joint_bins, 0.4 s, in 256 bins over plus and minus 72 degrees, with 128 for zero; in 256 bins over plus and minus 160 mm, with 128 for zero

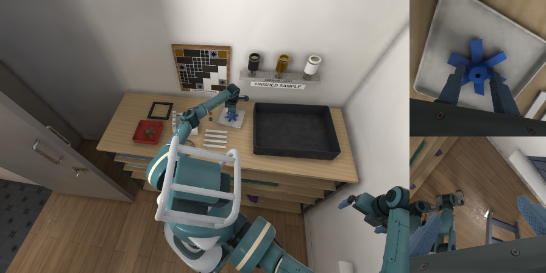R joints -2 116 18 99 118 -100 16, 362 -441 283, 0 0 -100, 0 -100 0, 110. L joints 76 28 -65 46 -112 94 139, 621 301 35, 0 1 -100, -82 -57 0, 38. Torso joints 375. Base. Camera -67 -175 1055, 37 41 -84, 66 -75 -7

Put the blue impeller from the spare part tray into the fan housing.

128 128 128 128 128 128 128 255 128 128 128 128 128 128 128 0 128 128 128 128
